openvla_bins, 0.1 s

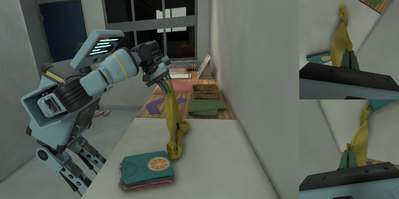R 82 -38 848, 58 72 39, -82 48 32, 4. L 112 -124 1096, 47 88 -7, 86 -47 -20, 3. Base. Camera 556, -7 -95 -31

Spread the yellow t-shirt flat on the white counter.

127 116 126 130 132 123 7 130 116 126 126 131 123 0 128 128 128
